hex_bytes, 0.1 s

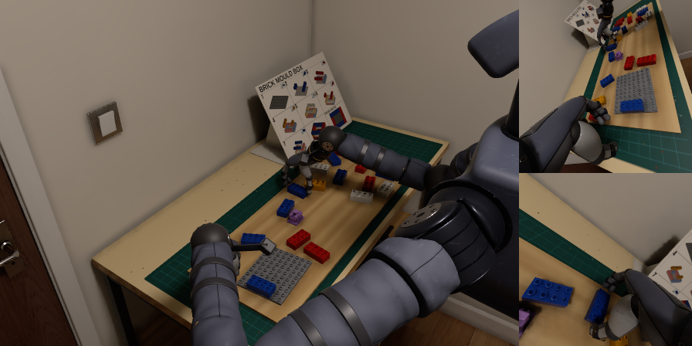R 87 814 1165, 0 100 0, -74 0 67, 69, tips 15 4 124, 24 89 125, 6 88 125, -10 40 66, -22 39 60. L -91 747 713, 0 100 -3, -3 -3 -100, 40, tips 15 -19 124, 23 -74 125, 6 -74 125, -10 -40 66, -21 -39 59. Camera 852, -2 55 84, 100 4 0

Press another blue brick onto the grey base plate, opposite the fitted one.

7FE7FE81A8008008005E38008168008008008008007EE8008008008008008008007CA81280681A7FF76A932800800800800800800800800800800800800800800800
